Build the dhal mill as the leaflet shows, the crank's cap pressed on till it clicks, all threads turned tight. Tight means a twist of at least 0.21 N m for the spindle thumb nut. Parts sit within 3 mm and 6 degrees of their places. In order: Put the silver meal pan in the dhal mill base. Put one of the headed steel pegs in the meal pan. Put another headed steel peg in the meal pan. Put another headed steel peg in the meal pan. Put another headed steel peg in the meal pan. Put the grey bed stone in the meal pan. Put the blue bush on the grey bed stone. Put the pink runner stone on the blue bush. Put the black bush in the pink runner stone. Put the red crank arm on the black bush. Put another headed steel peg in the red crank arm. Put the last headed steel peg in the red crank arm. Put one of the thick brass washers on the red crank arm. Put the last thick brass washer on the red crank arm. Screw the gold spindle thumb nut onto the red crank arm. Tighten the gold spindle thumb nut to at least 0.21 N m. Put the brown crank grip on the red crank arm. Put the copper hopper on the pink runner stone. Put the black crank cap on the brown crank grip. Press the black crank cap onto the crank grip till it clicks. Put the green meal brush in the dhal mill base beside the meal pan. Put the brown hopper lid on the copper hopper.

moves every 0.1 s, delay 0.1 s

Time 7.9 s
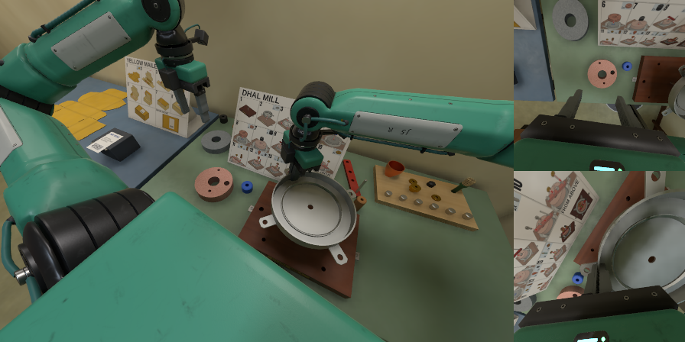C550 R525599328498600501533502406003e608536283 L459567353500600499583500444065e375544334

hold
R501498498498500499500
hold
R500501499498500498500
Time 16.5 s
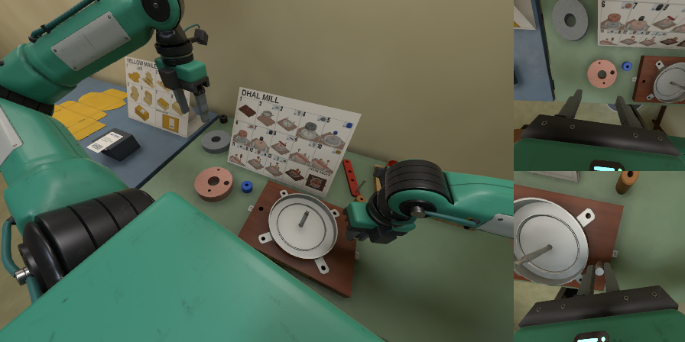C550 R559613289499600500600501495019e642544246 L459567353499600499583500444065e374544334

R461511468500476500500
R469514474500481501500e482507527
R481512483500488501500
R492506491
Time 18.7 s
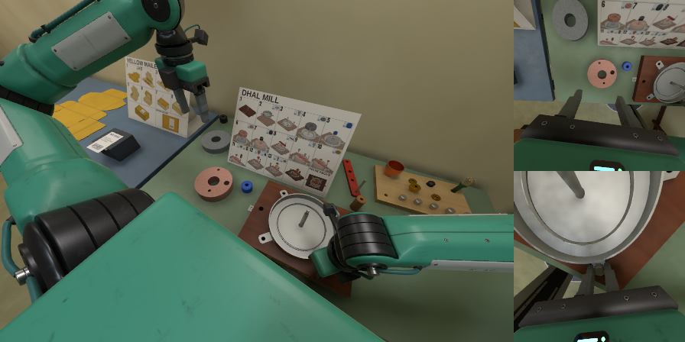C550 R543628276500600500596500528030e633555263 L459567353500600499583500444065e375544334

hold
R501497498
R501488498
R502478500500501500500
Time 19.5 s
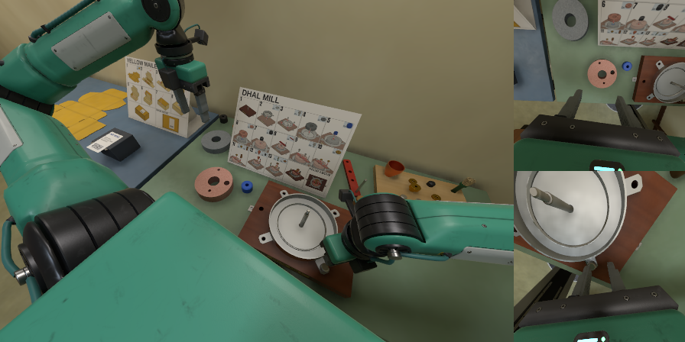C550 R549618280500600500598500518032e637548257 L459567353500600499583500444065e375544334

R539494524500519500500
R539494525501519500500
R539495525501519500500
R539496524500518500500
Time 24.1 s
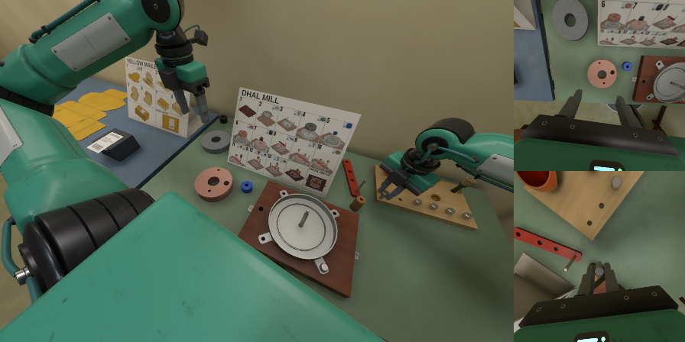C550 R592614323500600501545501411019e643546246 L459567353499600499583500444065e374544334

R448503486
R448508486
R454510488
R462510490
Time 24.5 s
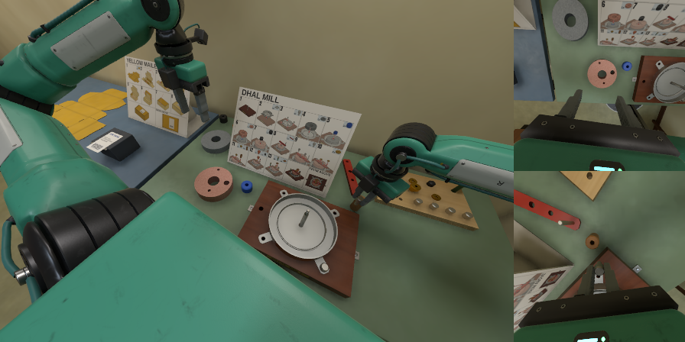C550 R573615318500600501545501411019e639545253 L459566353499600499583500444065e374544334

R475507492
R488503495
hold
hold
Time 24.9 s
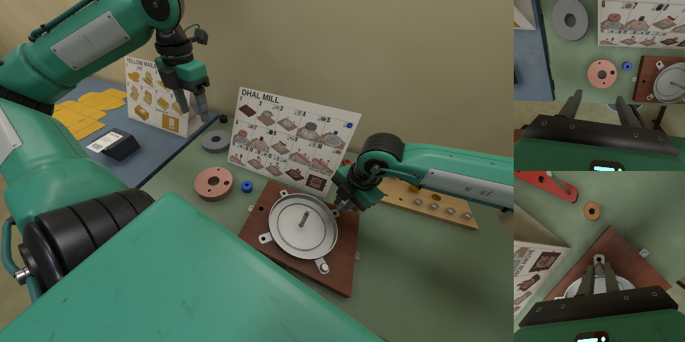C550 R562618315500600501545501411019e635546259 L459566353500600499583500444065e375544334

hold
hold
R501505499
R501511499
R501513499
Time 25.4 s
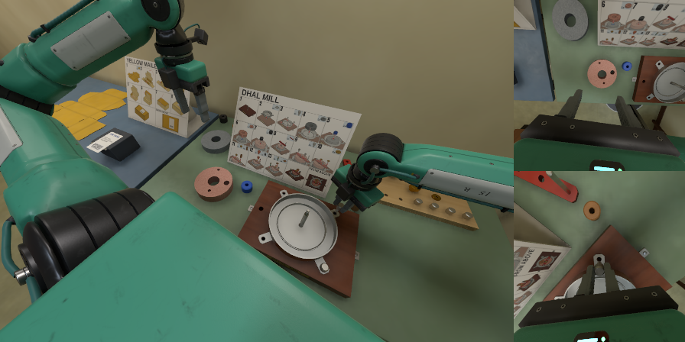C550 R562620315500600501545501411019e635548259 L459566353500600499583500444065e375544334

R500510499
R500509499501500500500
R500510499
R500511498
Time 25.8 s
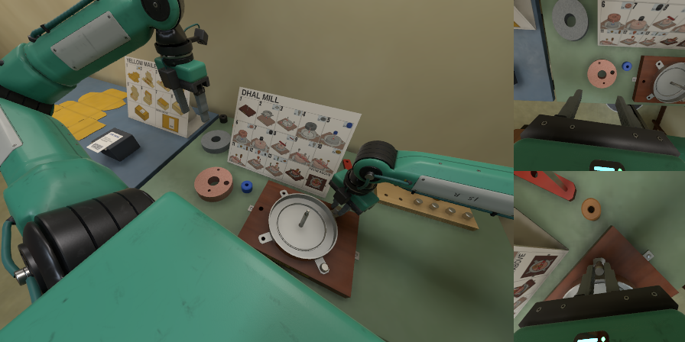C550 R562624315500600501545501411019e635550260 L459566353499600499583500444065e374544334

R500511499
R500506499
hold
R500499499
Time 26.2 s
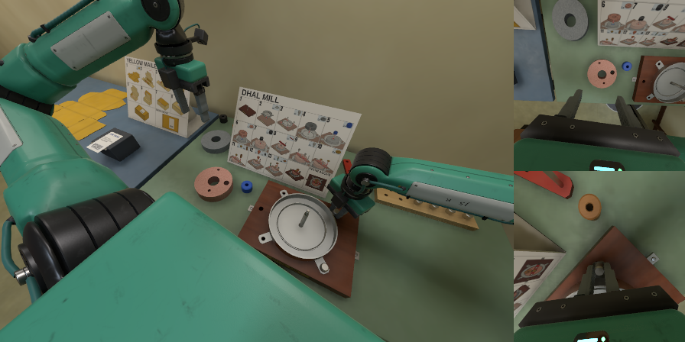C550 R562628315500600501545501411019e635552260 L459566353499600499583500444065e374544334

hold
R500499499500500500513
hold
hold
hold
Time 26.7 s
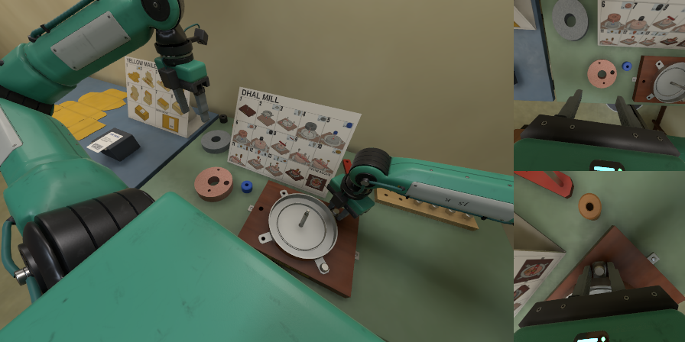C550 R562628315500600501545501411032e635552260 L459566353499600499583500444065e375544334

R501497499
R501487499
R504476499
R519472502501502500500
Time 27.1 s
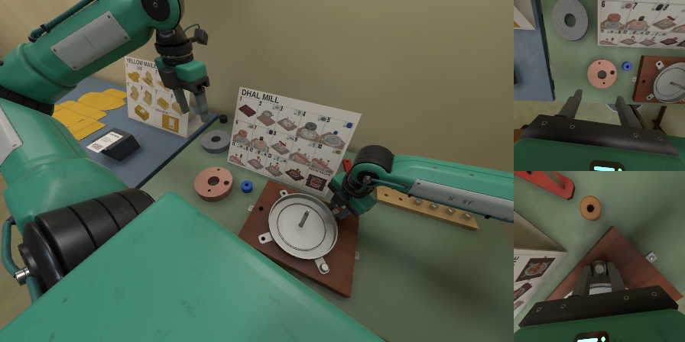C550 R562623315500600501545501411032e635550259 L459566353499600499583500444065e374544334

R537475504500503500500e514487477
R551481506500503500500e517489471
R556487506500503500500
R556492506500504500500
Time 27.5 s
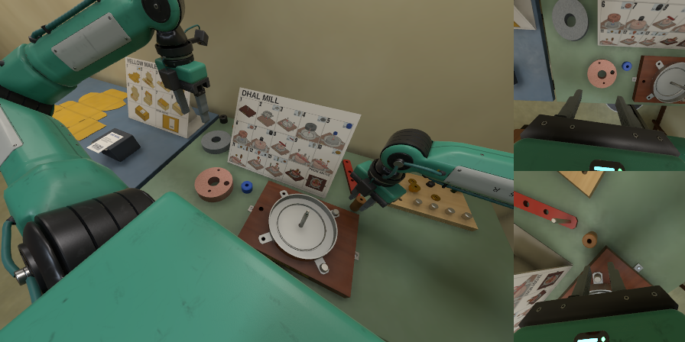C550 R581616318500600502541502409032e642546248 L459567353499600499583500444065e374544334

R556494507500504500500
R557497508500504500500
R557501508500504500500
R557505507500504500500
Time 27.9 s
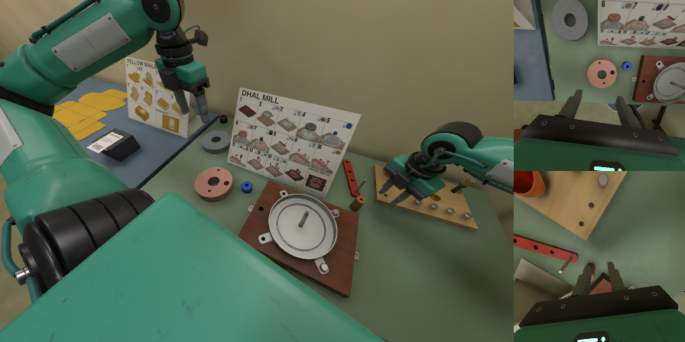C550 R601614321499600501536502407032e646547240 L459567353500600499583500444065e374545334

R556508507500504499500
R555512507500504499500e503506493
R553514507500503500500e502508496
R545513506501503500500e501507499
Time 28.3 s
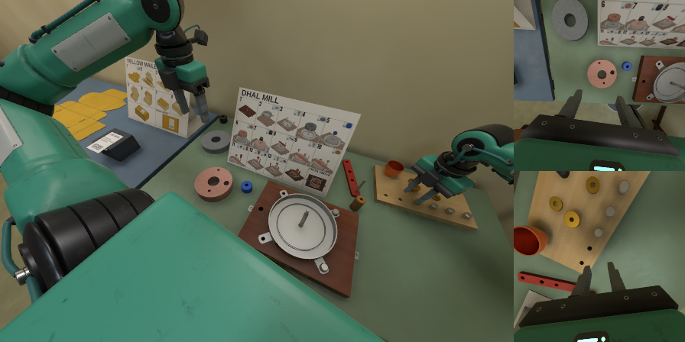C550 R624618325499600501531501405032e648550235 L459567353500600499583500444065e374544334

R535511504e500506502
R519507501500501499500e500506501
R506502500e499502503
R500499499e499500503
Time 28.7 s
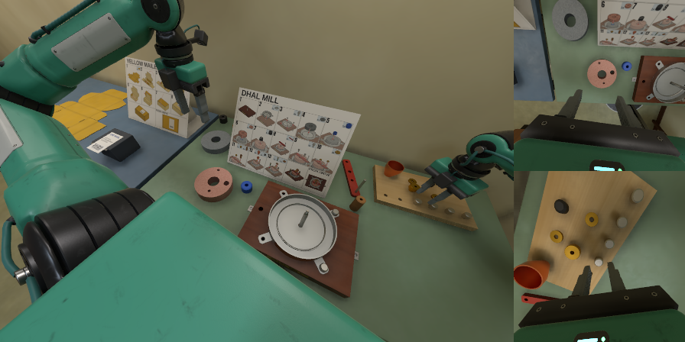C550 R637623327499600501529501404032e648553234 L459567353499600499583500444065e374545334

hold
R500500499
R500509499
R500517500
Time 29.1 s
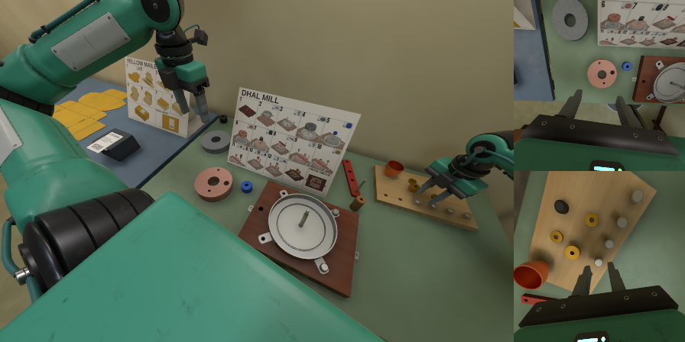C550 R637623327500600501529501404032e648552234 L459567353500600499583500444065e374545334

R499520500
R500518499
R500511499
hold
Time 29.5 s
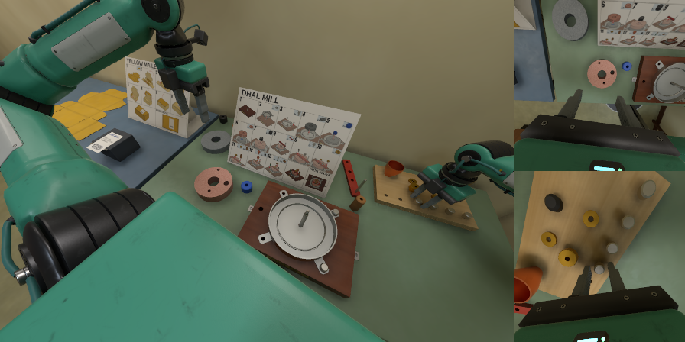C550 R637631327500600501529501404032e648556235 L459567353499600499583500444065e374545334

hold
hold
R500499498500500500469
hold
hold
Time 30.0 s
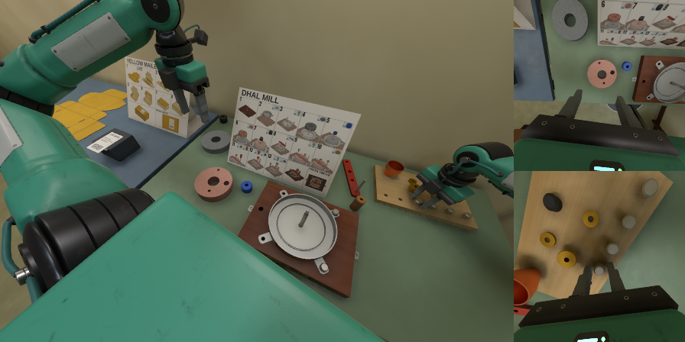C550 R637631327500600501529501404020e648556235 L459567353499600499583500444065e374545334

hold
R500495499
R500486499
R495477500500498500500
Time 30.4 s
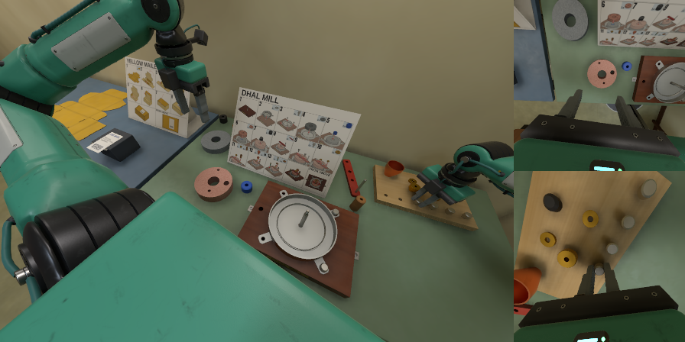C550 R637629327500600501529501404018e648556235 L459567353499600499583500444065e374545334

R487473500500495500500
R474476501500490500500
R462482502500485500500
R453487502500482500500
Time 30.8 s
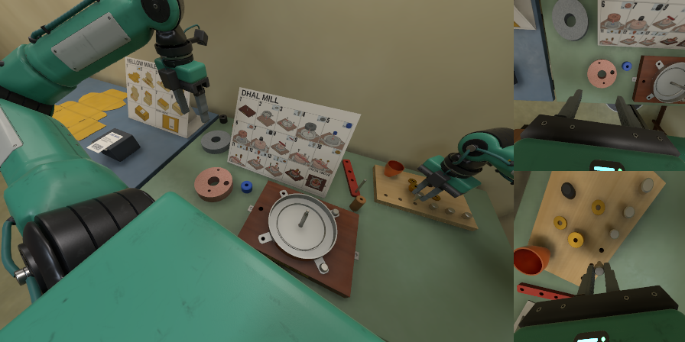C550 R629621327500600501538501408018e648552236 L459567353499600499583500444065e374545334

R450489502500481500500e493491515
R450489502500480500500
R450489503500480501500
R450491502500480501500
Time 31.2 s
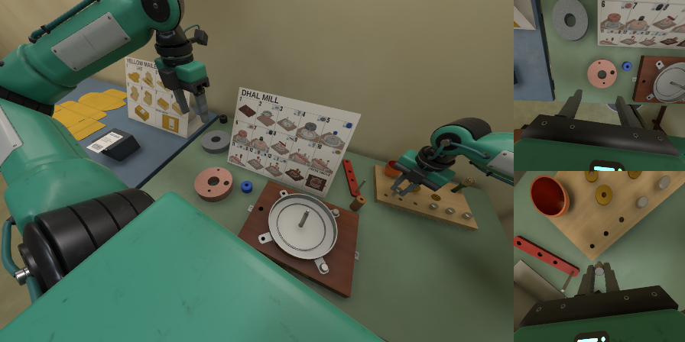C550 R609616328500600501563501422018e645548242 L459567353499600499583500444065e374544334

R450491502500480500500
R450492502500480500500
R450495502500481500500
R450497502500481501500
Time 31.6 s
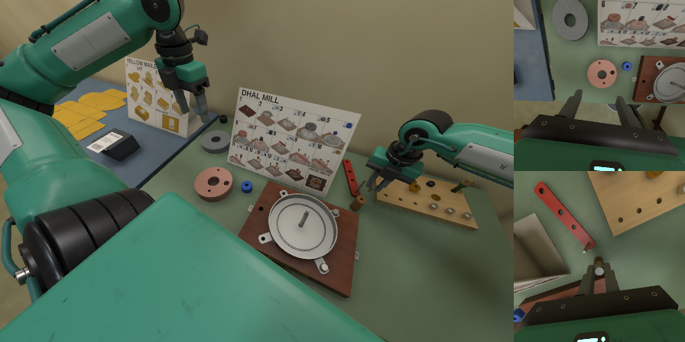C550 R588613330500600501582501443018e640547251 L459567353499600499583500444065e374544334

R451498502500480501500e481496527
R451498502500480500500e479497528
R450498502501480500500e477500529
R450499502501480500500e475501529
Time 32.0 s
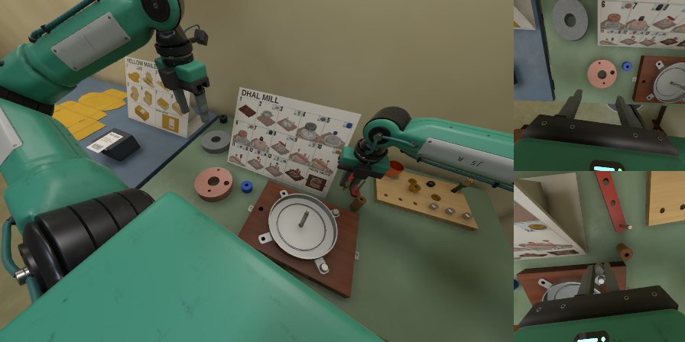C550 R564613331500600501596501472018e630546265 L459567353499600499583500444065e374544334

R450499502500480500500
R451498502500481500500
R451498503500481501500
R451500502500480501500
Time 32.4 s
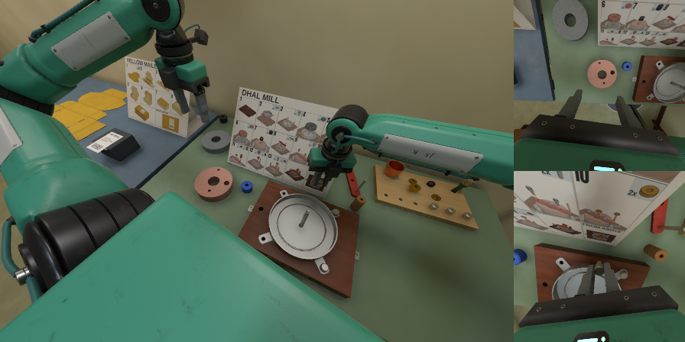C550 R544612332499600501600501500018e618546277 L459567353499600499583500444065e375544334

R451503502500480500500
R456508502501483500500
R464515501501486500500
R477514500501491501500
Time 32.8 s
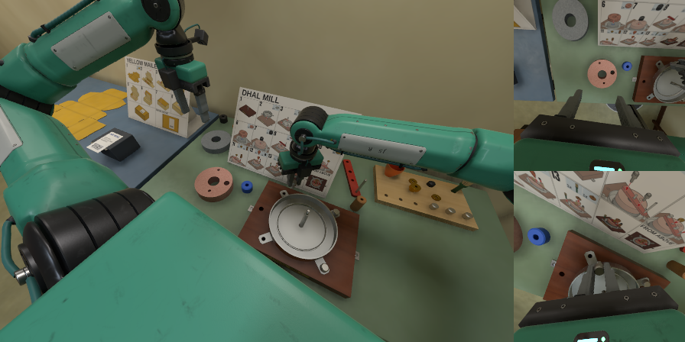C550 R527615333499600501597500523018e608548285 L459567353499600499583500444065e375544334

R490507499
R499501499500499500500
hold
hold
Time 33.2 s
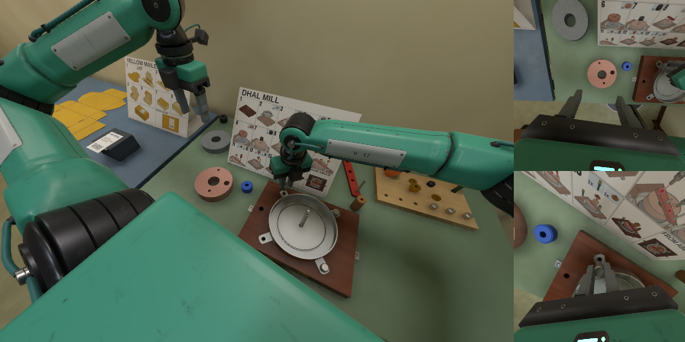C550 R523618334499600501596501529018e604551288 L459567353499600499583500444065e375544334

R500505499
R501511498
R501512498
R501510499
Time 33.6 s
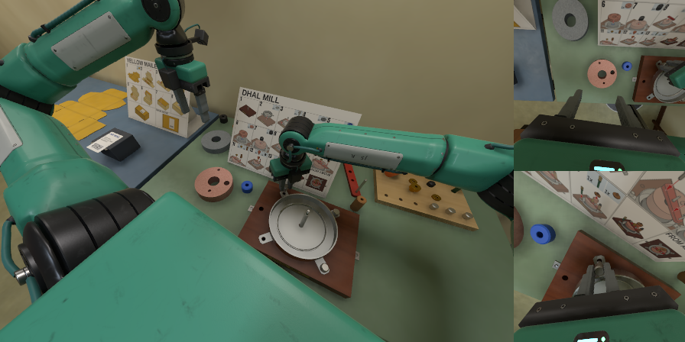C550 R523622334499600501596501529018e604552288 L459567353499600499583500444065e375544334

R500509499
R500510499
R500510499
R500510499
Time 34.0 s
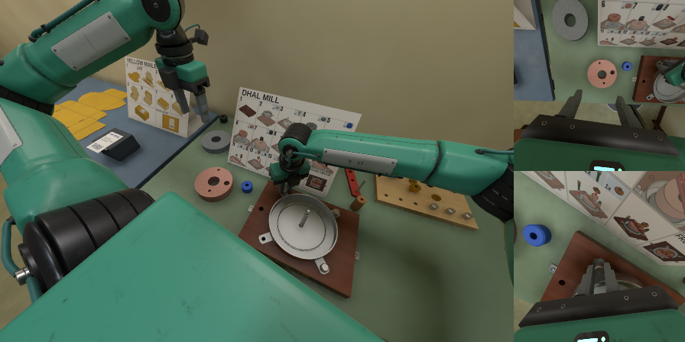C550 R523626334499600501596501529018e603554288 L459567353499600499583500444065e375544334

R500506499
R500502499
hold
hold
R500499499500500500514
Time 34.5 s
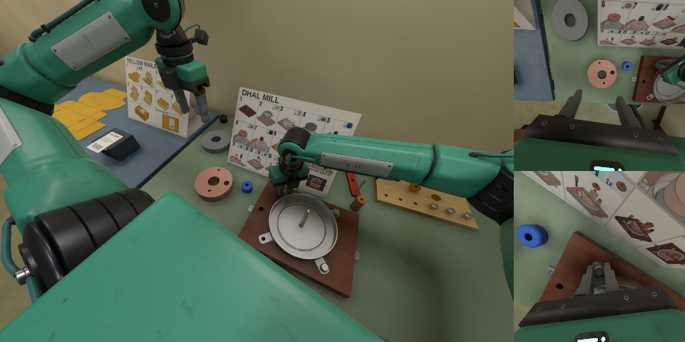C550 R523628334499600501596501529018e603556288 L459567353499600499583500444065e375544334

hold
hold
hold
R501492498 L499502503
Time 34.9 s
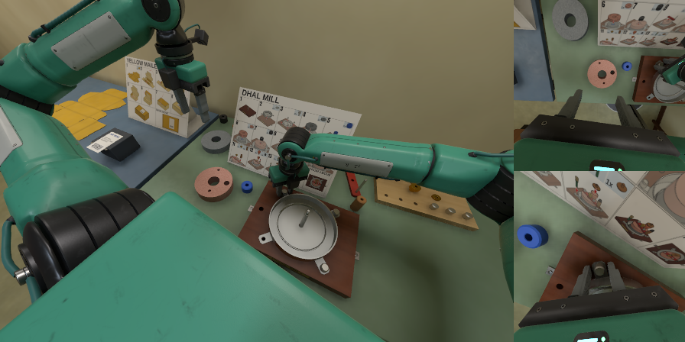C550 R523628334499600500596501529032e603556288 L459567353500600499583500444065e375544334

R501481499 L496507513
R511473498501503500500 L493514524
R529473496500509500500 L491521533
R546479495500515500500e532485478 L490527538
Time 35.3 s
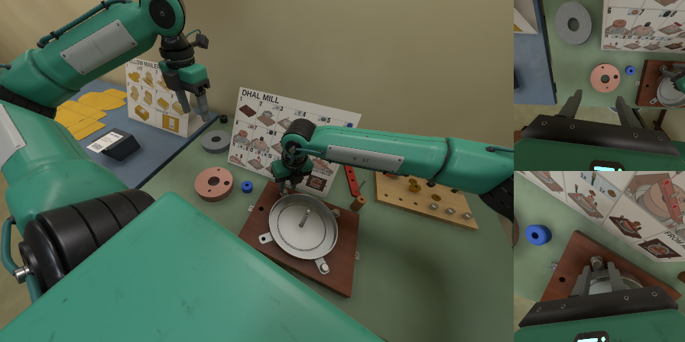C550 R528619333499600501597500523032e608551285 L457572363500600499583499444065e374547334

R555487494500518500500e538490472 L490529540
R557493493500518500500e537494470 L489530539
R557495492500518500500e536498468 L489532537
R557495493500518500500e533496467 L489534536
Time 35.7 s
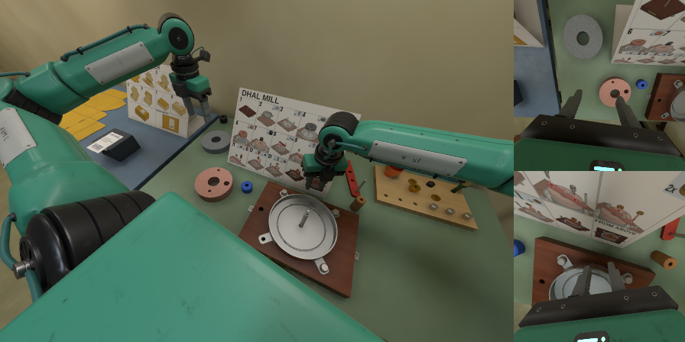C550 R548616331499600501600501501032e620548276 L453584377500600499583499444065e374550334

R558494493500519500500 L490534536
R558495493500519500500 L491535535e507502509
R558497493499518500500 L491535534e509500510
R558499493499518500500 L491537534e510498511
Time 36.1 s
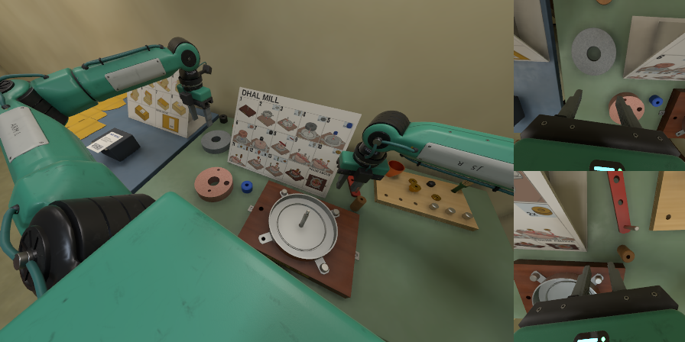C550 R572614329499600501597501474032e633547261 L449599392500600499583499444065e375551336

R557500493500519500500 L491537533e511499512
R557501493500519500500 L492538531e513501514
R558502493500519499500 L492539531e515500515
R558504493500518499500 L493535528e516500516
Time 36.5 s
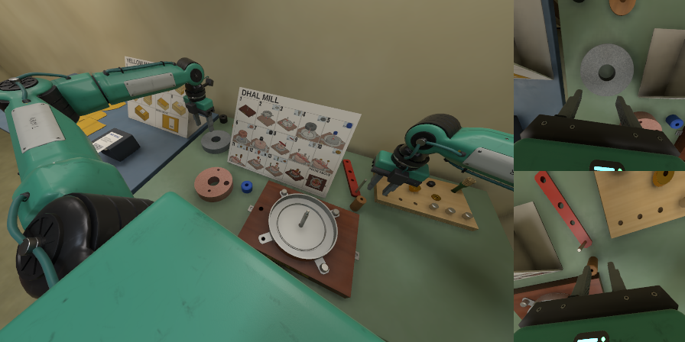C550 R599614327499600501584501446032e644547245 L445617408500600499583499444065e380551342

R557505493500518500500 L495528522
R557506493500518500500 L497518514
R557508493500518500500
R557509493501518500500
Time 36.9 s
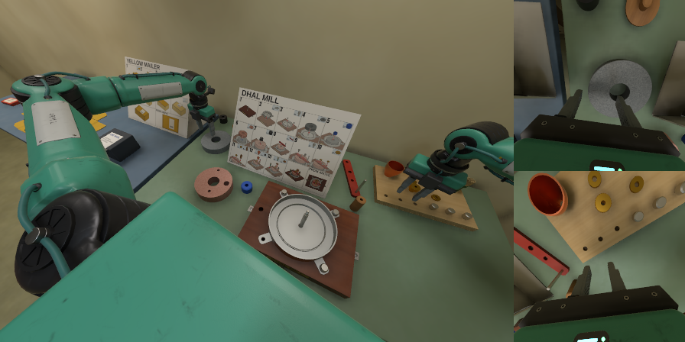C550 R623618324499600501568501426032e648550235 L443626415500600499583499444065e384552345

R557509493501519499500 L500498499
R552509494500517499500
R543509495500514500500
R528506496500509500500
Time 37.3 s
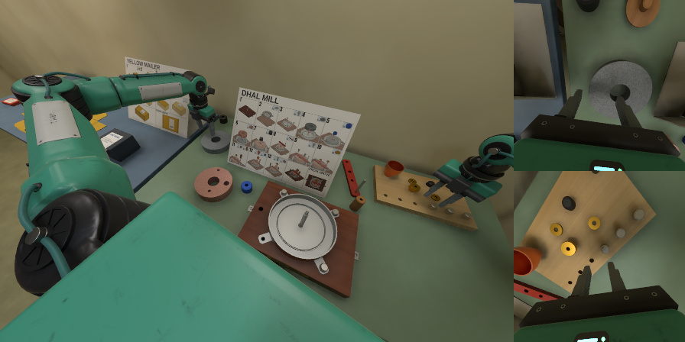C550 R644622323499600501548501412032e650553230 L443626415500600499583499444065e384552345

R514502497
hold
hold
hold
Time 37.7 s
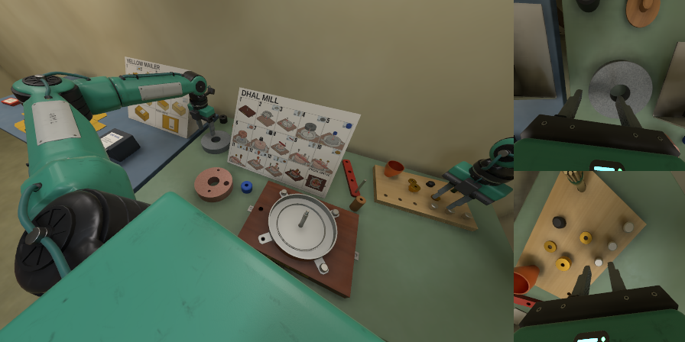C550 R647623322499600501545501411032e650554229 L443626415500600499583499444065e384552345

R499508500
R499518500
R500522499e499509504
R500519499e498506505
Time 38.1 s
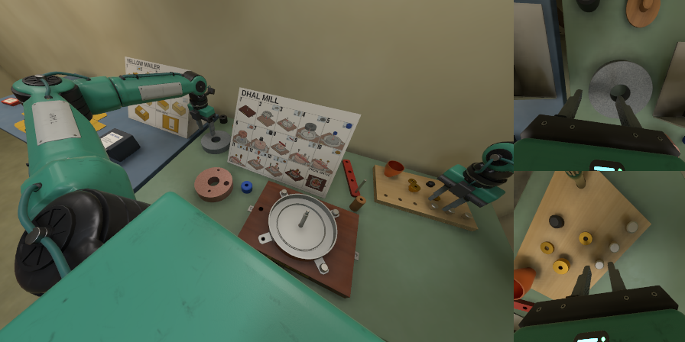C550 R647629322499600501545501411032e650557230 L443626415500600499583499444065e384552345

R500511499
hold
R500498499
hold
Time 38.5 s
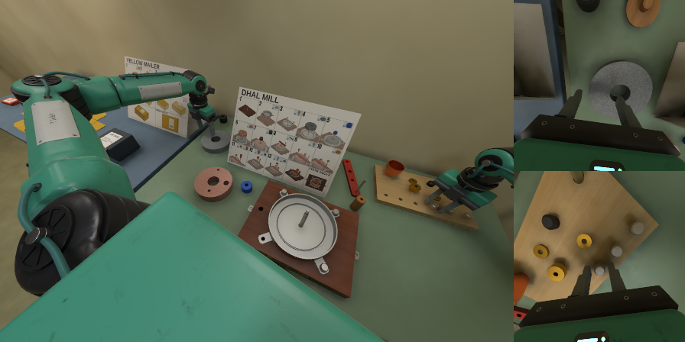C550 R647631323500600501545501411032e650556230 L443626415500600499583499444065e384552345

hold
hold
R500499499500500500468
hold
hold
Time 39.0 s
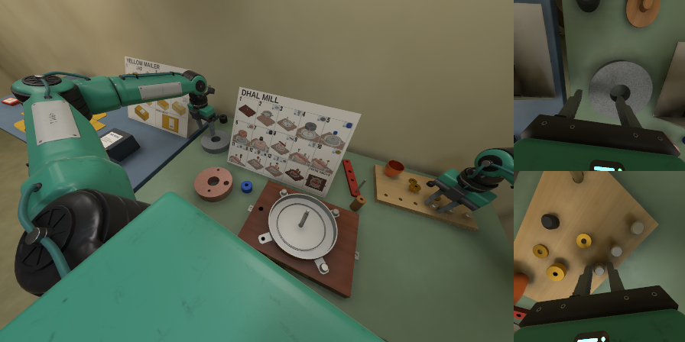C550 R647631323500600501545501411019e650557230 L443626415500600499583499444065e384552345

hold
R500495499
R500486498
R495478496
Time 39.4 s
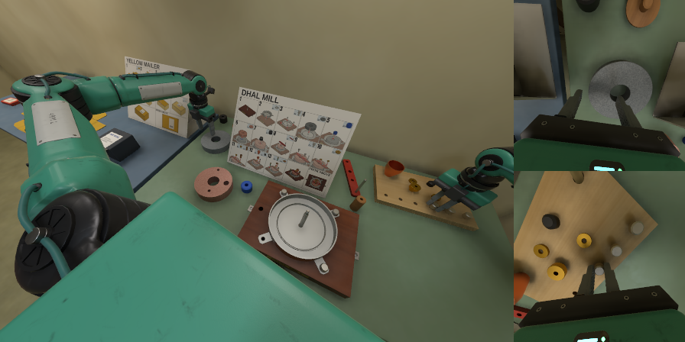C550 R647630322500600501545501411019e650556230 L443626415500600499583499444065e384552345

R486474492
R474476486
R461483481
R452489478
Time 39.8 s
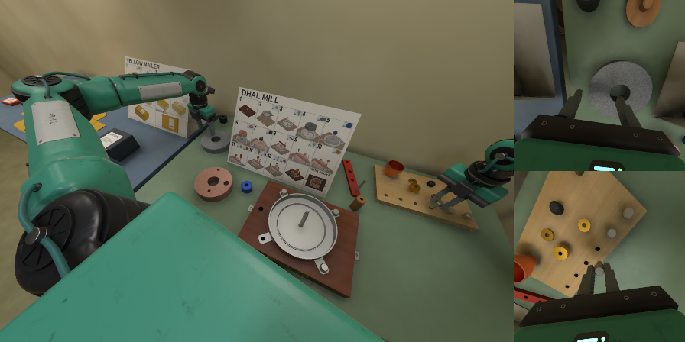C550 R640621319500600501545501411019e651552227 L443626415500600499583499444065e384552345

R449491478e501494494
R449490479e500491497
R448491480
R448493481
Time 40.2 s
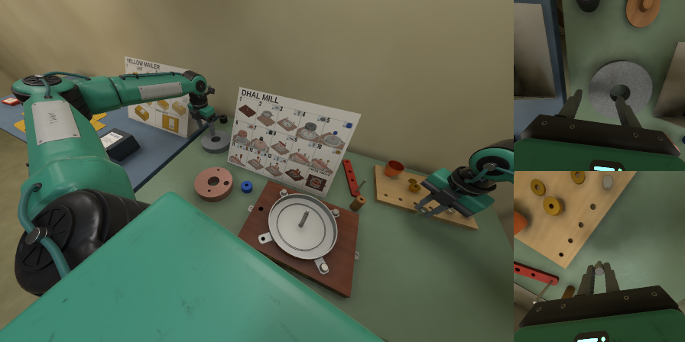C550 R619617310500600501545501411019e651549223 L443626415500600499583499444065e384552345

R447493482
R447494483
R446495485
R447495486e492493524
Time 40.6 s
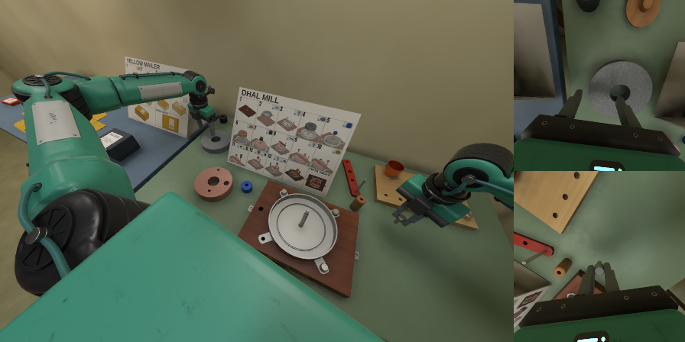C550 R594614302500600501545501411019e650547228 L443626415500600499583499444065e384552345

R446496487e490491528
R446496488
R446497489
R446497490
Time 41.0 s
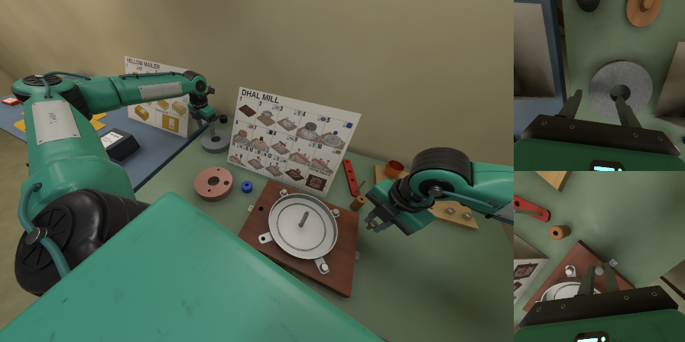C550 R571613298500600501545501411019e645543241 L443626415500600499583499444065e384552345

R445498491
R445498493
R445499494e468495546
R445499494
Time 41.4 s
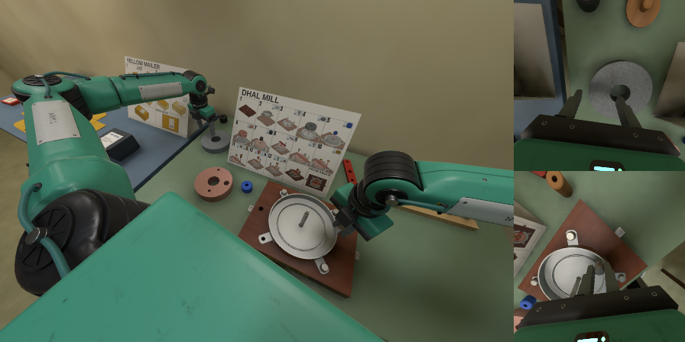C550 R551612295500600500545500411019e637543255 L443626415500600499583499444065e384552345

R444499495
R444499497
R444498499
R445500500
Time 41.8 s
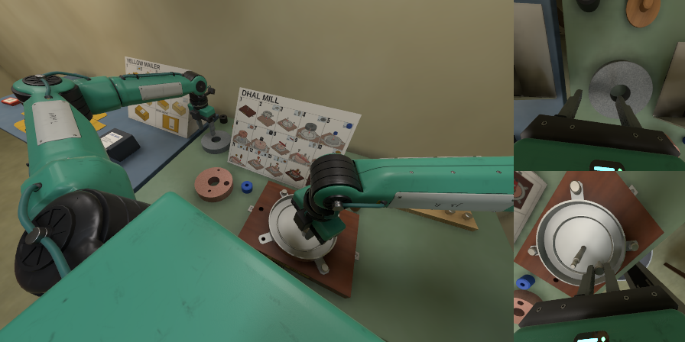C550 R528613293500600500545500411019e620541274 L443626415500600499583499444065e384552345

R445502500
R453507501e455503527
R465515501
R481516500
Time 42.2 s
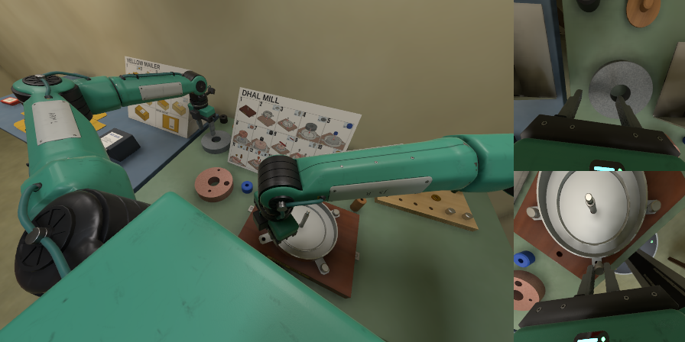C550 R507615294500600500545500411019e600542288 L443626415500600499583499444065e384552345

R493509499
hold
hold
hold
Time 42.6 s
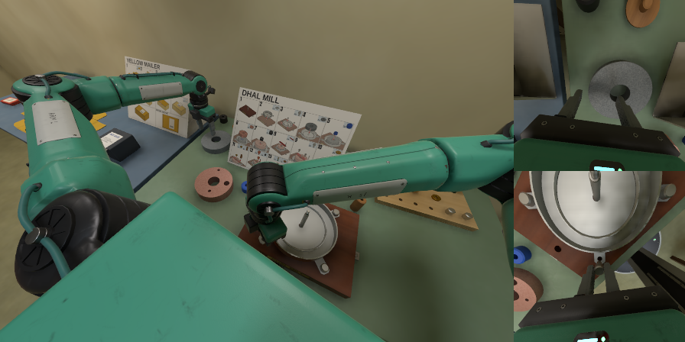C550 R504619294499600500545500411019e595544291 L443626415500600499583499444065e384552345

hold
hold
R501499498
hold
hold
